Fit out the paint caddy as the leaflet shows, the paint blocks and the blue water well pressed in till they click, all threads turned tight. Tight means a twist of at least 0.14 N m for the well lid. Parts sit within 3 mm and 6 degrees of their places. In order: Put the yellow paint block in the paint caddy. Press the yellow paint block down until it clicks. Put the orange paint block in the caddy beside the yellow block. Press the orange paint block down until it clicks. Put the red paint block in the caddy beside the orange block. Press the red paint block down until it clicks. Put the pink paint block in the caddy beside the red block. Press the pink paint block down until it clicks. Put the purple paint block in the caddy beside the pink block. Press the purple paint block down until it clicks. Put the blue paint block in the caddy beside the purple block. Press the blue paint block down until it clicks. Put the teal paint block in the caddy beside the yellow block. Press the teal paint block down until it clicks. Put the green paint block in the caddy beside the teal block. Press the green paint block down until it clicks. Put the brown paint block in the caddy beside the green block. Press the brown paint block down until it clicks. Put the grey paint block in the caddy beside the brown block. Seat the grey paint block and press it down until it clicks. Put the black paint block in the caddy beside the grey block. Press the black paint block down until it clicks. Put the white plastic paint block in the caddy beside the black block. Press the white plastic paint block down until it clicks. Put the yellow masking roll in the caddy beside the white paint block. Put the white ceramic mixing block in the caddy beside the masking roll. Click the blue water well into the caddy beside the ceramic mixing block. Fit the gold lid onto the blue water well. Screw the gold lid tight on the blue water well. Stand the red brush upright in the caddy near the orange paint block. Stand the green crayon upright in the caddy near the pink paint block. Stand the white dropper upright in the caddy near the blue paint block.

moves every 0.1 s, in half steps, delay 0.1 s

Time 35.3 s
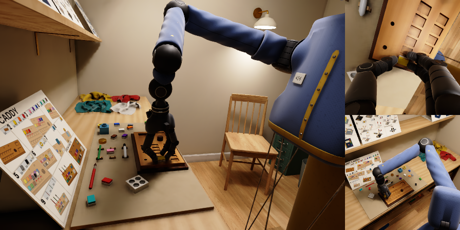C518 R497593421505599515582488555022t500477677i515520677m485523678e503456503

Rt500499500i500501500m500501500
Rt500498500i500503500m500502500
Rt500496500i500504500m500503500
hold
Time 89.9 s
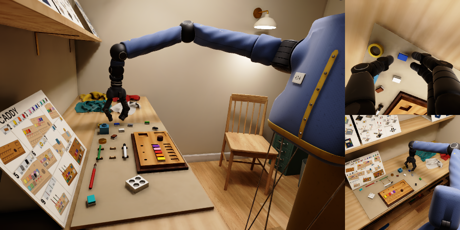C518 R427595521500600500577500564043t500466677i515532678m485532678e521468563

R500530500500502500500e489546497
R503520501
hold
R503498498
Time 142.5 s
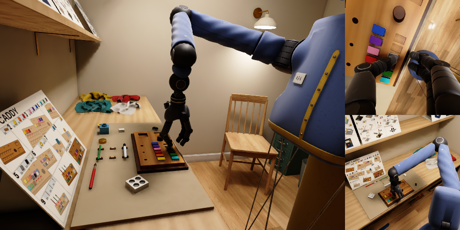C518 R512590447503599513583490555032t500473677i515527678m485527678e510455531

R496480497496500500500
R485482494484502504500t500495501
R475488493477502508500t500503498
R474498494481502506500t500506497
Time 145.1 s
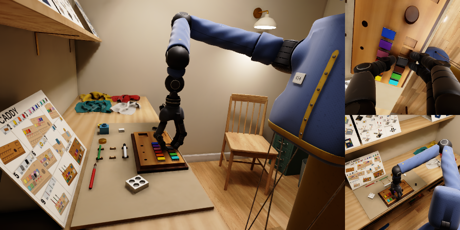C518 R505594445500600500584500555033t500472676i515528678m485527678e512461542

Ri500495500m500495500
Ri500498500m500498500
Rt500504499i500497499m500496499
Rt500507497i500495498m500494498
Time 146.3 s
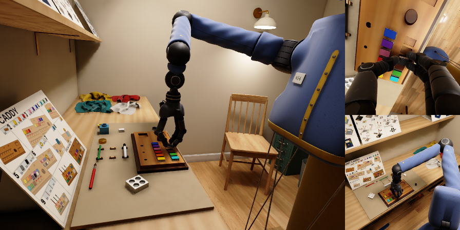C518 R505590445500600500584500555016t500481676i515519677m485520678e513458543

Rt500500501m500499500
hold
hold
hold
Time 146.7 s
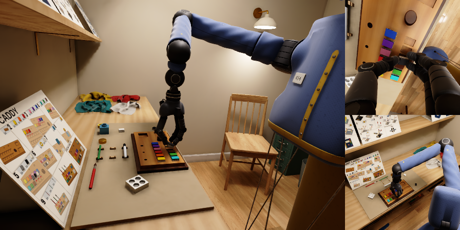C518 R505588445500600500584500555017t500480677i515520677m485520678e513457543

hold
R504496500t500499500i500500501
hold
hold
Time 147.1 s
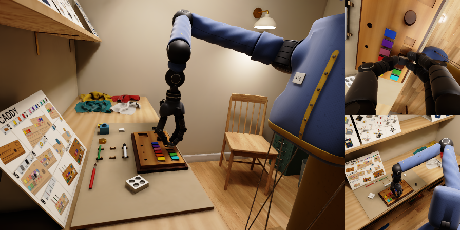C518 R505588446500600500584500555018t500479677i515520678m485520678e513457543

Rt500499500i500501500m500501500
Rt500498500i500502500
hold
hold
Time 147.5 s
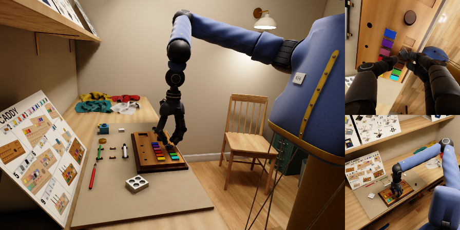C518 R505588446500600500584500555021t500478677i515521678m485521678e513457543

hold
R502486499
R498474501
R477470513
R455476530e517490530
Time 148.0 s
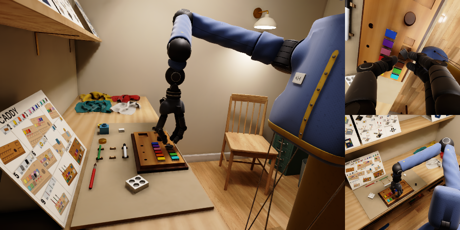C518 R505586446500600500584500555022t500477677i515522678m485521678e514456544

R430484546e519496538
R414492555e518502536
R405496560e515508535
R410500557e511510528
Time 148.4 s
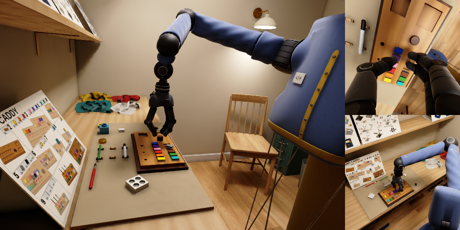C518 R491583455500600500584500555022t500477677i515522678m485521678e518454551

R426516548e504518519
R446532535e496524505
R470534519
R490526506
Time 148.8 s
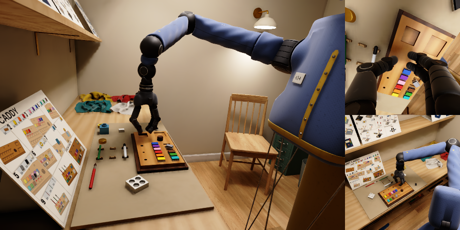C518 R473588466501600500584500555022t500477677i515522678m485521678e519458555

R502514499
hold
hold
hold
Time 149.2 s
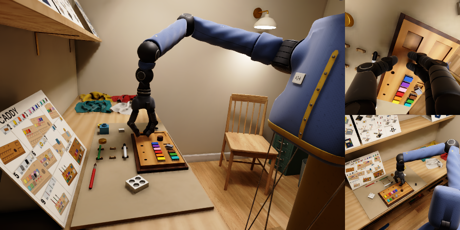C518 R473591467500600500584500555022t500477677i515522678m485521678e518459555

R501502497
R501506497
R503508498
R503506498t500496500i500504500m500504500
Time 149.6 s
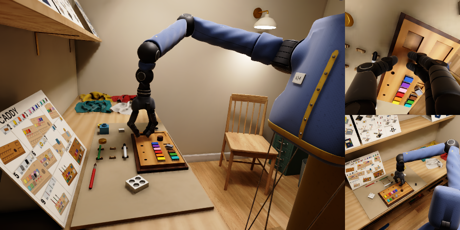C518 R473591467500600500584500555022t500477677i515522678m485521678e518460554

Rt500489500i500510500m500511500
R502498499
Rt500494500
hold
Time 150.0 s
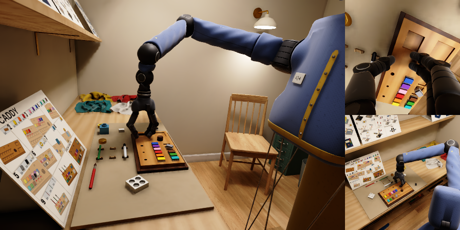C518 R473593467500600500584500555041t500467677i515530678m485531678e518461554

hold
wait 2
R502490499
R502480499
R503466498
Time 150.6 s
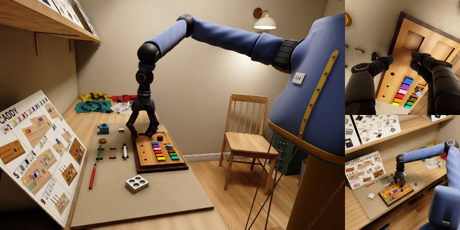C518 R473592467500600500584500555043t500467677i515532678m485532678e518460555

R503460496
R503466496500502500500
R504480495502504499500
R503492496502504499500
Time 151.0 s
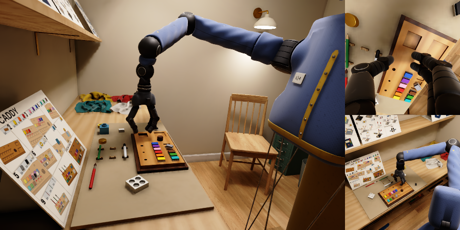C518 R473585466499600500584501554043t500467677i515532678m485532678e519457556

hold
hold
hold
R507482496500502500500
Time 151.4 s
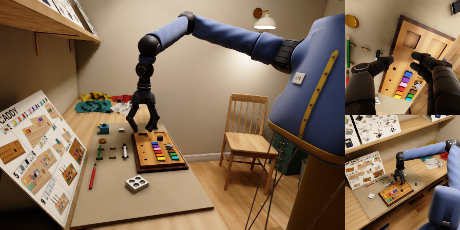C518 R473585466500600500585500553043t500467677i515532678m485532678e519457555

R514470492500506500500t500501500i500499500
R542472477501520502500t500504499i500497499m500497499e503486498
R574482461500534500500t500502500i500498500m500497500e500494496
R599490447500546500500t500503499i500498499e493502488
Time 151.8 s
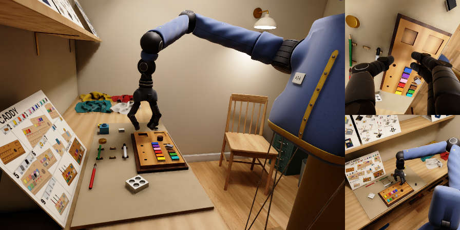C518 R476581464500600500588500547041t500468677i515531678m485532678e520455555

R607496445500550500500t500500501i500499500e488510484
R605504446500548500500t500499500i500500501e485512477
R590510452499542498500t500499500i500501500e483516473
R556518469499528498500
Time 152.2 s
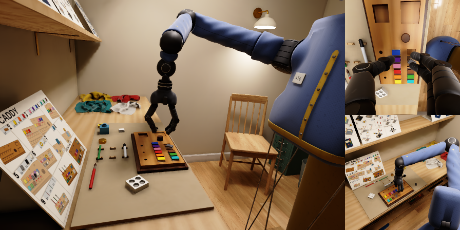C518 R498580453499600501599501514037t500469677i515529678m485529678e518455551

R526522485499512498500
R509518495
hold
hold
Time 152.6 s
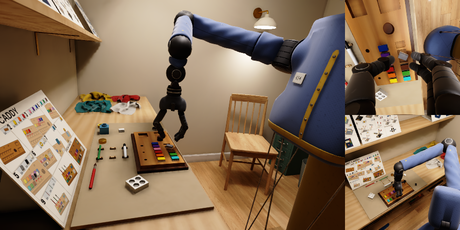C518 R505585449499600500600501501038t500469676i515530678m485529678e515458548

hold
R502496499
R502498499
R502506499500502500500
R504514500500504500500
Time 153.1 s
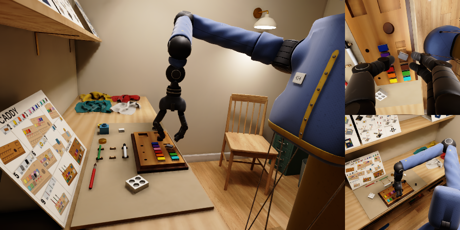C518 R505585449500600500600500502038t500469676i515530678m485529678e515458548

R504526500500504500500
R504532500500504500500
R503530498
R502520499
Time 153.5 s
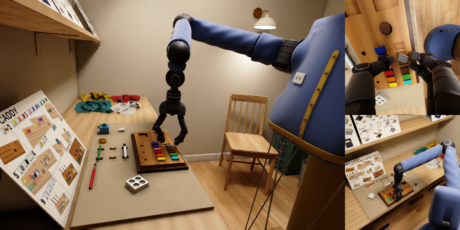C518 R505590450500600500600500499038t500469676i515530678m485529678e514462548

hold
R503500498
hold
Rt500505500i500496500m500495500
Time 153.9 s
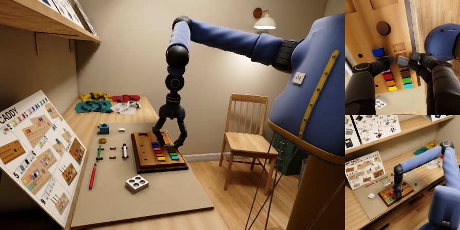C518 R505593450500600500600500498038t500469676i515530678m485529678e514464548

hold
Ri500496500m500495500
Rt500505500i500496500m500496500
Ri500496500m500497500
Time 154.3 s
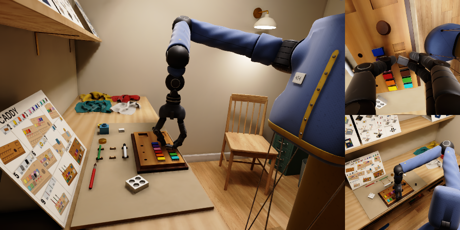C518 R505593449500600500600500499027t500474676i515525678m485524678e514464548

Rt500501500i500500501m500499500
Rt500502499i500499500m500497499
Rt500505498i500497499m500495498
Rt500507498i500495498m500494498
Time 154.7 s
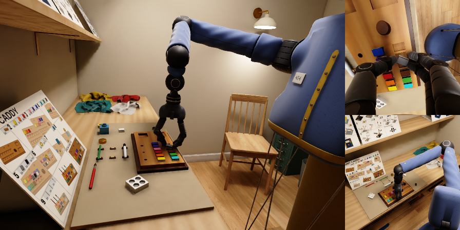C518 R505593449500600500600500499025t500476676i515524678m485523678e514464548

Rt500506498
Rt500506498i500497499m500493498
R502500499m500492498
hold
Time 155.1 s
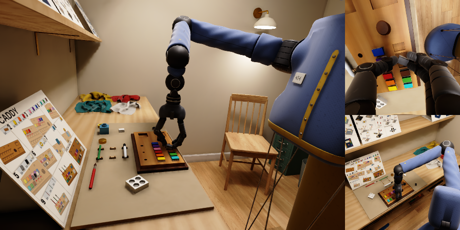C518 R505593449500600500600500499021t500478676i515519676m485523678e514464548

hold
hold
R503486498
R503476496500496500500e505482502
R501476493500478500500
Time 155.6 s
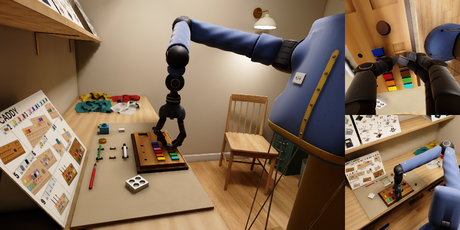C518 R505592450500600500600500499020t500478676i515519676m485523678e514464548

R500484488502458499500
R498492485505446497500
R497496483509444495500
R498500485514448492500e480480436
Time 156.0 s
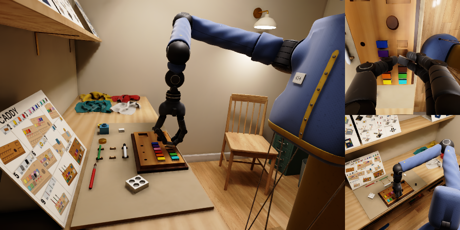C518 R505589447501600502596498530020t500478676i515519676m485523678e512459542

R499500487517454490500
R502504487514466492500
R501506493510480497500
R502504499
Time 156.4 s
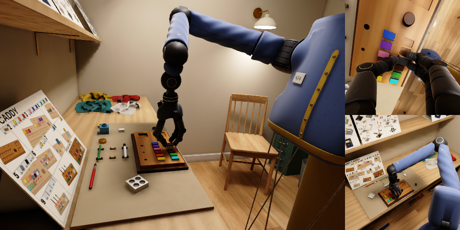C518 R505590445505599512583489554020t500478676i515519676m485523678e509456531

hold
R502498499500500500500
hold
hold
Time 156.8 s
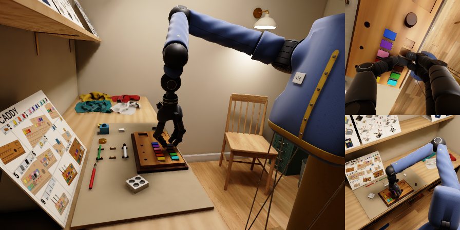C518 R504591445505599514581488557020t500478676i515519676m485523678e508456529

R504502495
R503506494500502500500
R502508492
R503506494
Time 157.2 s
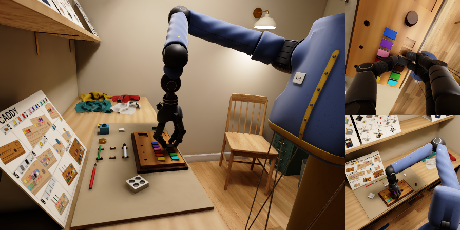C518 R505592445505599514581488557020t500478676i515519676m485523678e508457528

R502502495
R500500496
R500498496
R501498497t500503499m500493498
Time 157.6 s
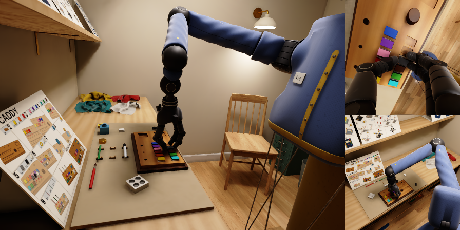C518 R505593444505599514582488557020t500478676i515519676m485523678e507458527

Rt500499501m500499500
Rt500496501i500501500m500502500
Rt500495501i500502500m500504500
Rt500495500i500503500
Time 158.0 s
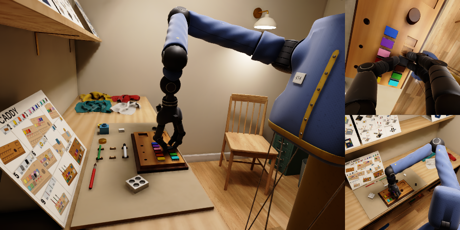C518 R504593444505599514582488557020t500479675i515519676m485524678e507458527

Rt500497500m500502500
R503496498
R504486500
R507478501t500498500i500502500m500501500
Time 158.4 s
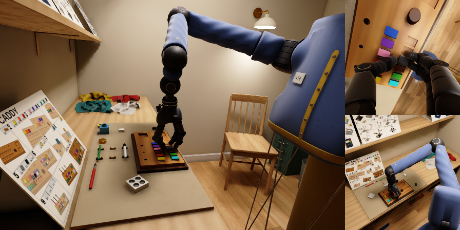C518 R504593444505599514582488557026t500475675i515521676m485526678e507458527

R516478507t500497501i500504501
R527484512
R534492515i500503502
R531500515i500502501
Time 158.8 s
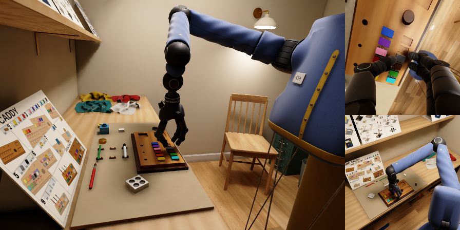C518 R507589445505599514582488556030t500473676i515524677m485527678e509456530

R521508509t500499500
R508514502i500501500e498508501
R503518498
R504520500
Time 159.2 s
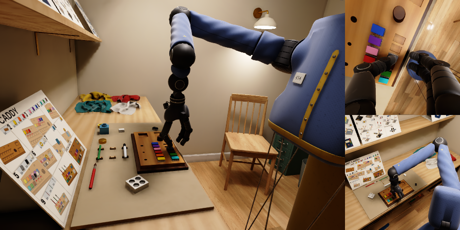C518 R511591447504599514582489557031t500473676i515527678m485527678e509456531

R505518502
Rt500497502
R505516502t500496503
hold
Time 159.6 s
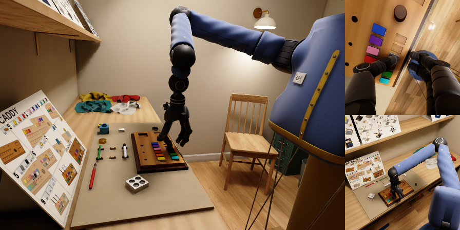C518 R511592447503599513582490556030t500474675i515527678m485527678e509457532

R506514503t500495504
R506502503t500494504
R506490503t500493504
R504478503
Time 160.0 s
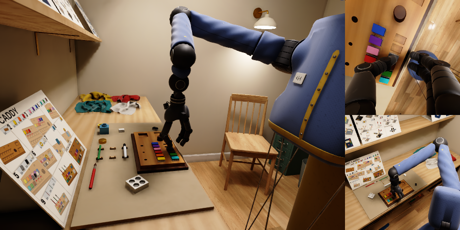C518 R511591447504599513582490557032t500473677i515527678m485527678e509456532

R499470507503502498500t500492501i500503500m500503500
R487472535498514501500t500496499i500505500m500505500
R475482569493526504500t500499498e539502602
R464492603490534506500e557512638
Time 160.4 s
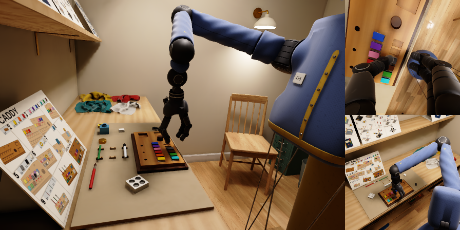C518 R509586453505599512585490551043t500465678i515530678m485530678e512454536

R460496612489538509500e568522645
R456498614487540510500e579530649
R457498611489540509500e581530633
R457496611494540506500e575526609
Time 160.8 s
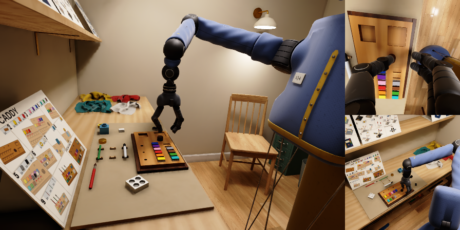C518 R500586476501600502597498526043t500466677i515532678m485532678e526457566

R457496611499540503500e565526587
R455496612501540502500e562520573
R457500611502538499500e557518564
R462506599502534499500e544522551
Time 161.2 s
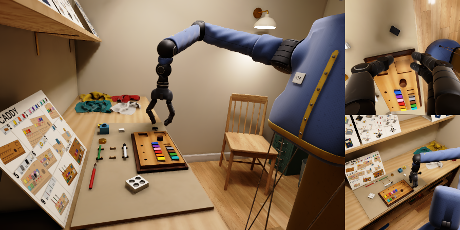C518 R490586500500600500600500497043t500466677i515532678m485532678e541462586

R468514582503530501500e533524539
R481522552504518503500e516522521
R495524519501508502500e503518505
R500514500501502502500
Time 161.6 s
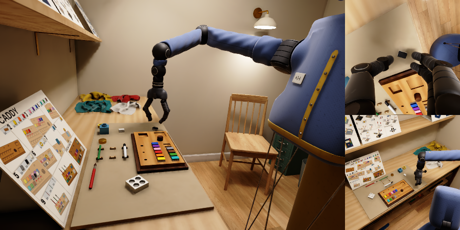C518 R484590516500600500598500479043t500466677i515532678m485532678e548466594

hold
hold
hold
R502506499500496500500
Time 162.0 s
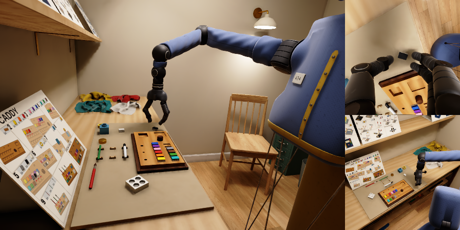C518 R484591516500600500598500478043t500466677i515532678m485532678e548467594

R503514501500494500500
R503526501500492500500
R503532501500492500500
R502530499
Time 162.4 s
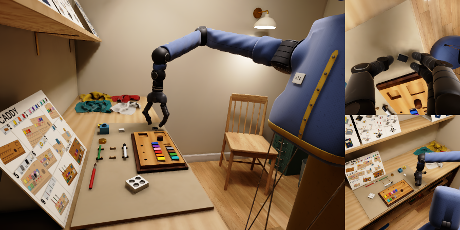C518 R484597516500600500599500484043t500466677i515532678m485532678e547469594

R502520499
R502508499
hold
hold
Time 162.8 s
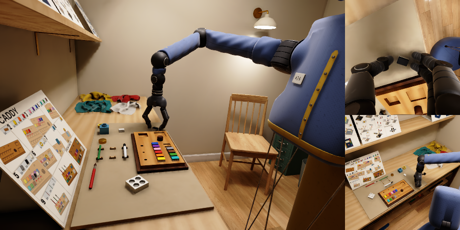C518 R484600516500600500599500484043t500466677i515532678m485532678e546471594

Rt500505500i500496500m500496500
Rt500506500i500490500m500490500
Rt500506500i500495500m500495500
Rt500506500i500495500m500495500
Rt500502500i500499500m500499500
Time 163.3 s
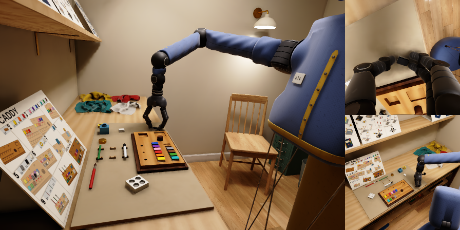C518 R484600516500600500599500484030t500472677i515525678m485525678e546471594

Rt500504498i500496499m500496499
Rt500502500i500499500m500499500
Rt500505499i500497499m500497499
Rt500507498i500496499m500495498
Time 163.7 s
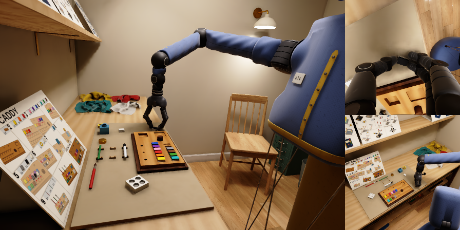C518 R484600516500600500599500484025t500476676i515523678m485524678e546471594

Rt500507498i500495499m500493498
Ri500496499
R503498498t500506498m500492498
hold
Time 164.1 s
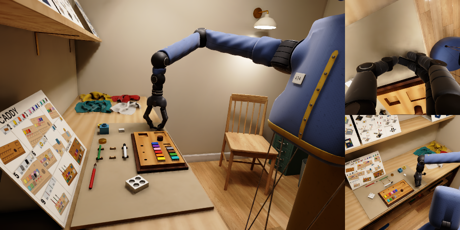C518 R484600516500600500599500484020t500478676i515518677m485524678e546471594

R502498499t500504499m500494499
Ri500501500
Rt500503500
Rm500495499
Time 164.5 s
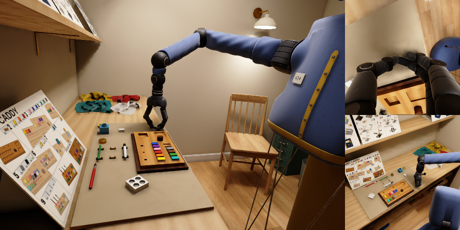C518 R484600516500600500599500484020t500478676i515518676m485524678e546471594

R502496499t500502499i500502501
R503484498m500496499
R504468495501498502500t500501499i500502501m500497499
R506442483501494502500e503474496
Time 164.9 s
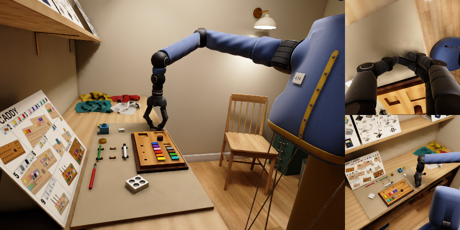C518 R484598516500600500599500484022t500477676i515520677m485524678e547470594

R511426462500488500500m500496499e494464485
R521440426500478500500t500503499m500495499e475466468
R529466397502466499500t500504499i500499500e453474448
R535488382502462499500e441480435
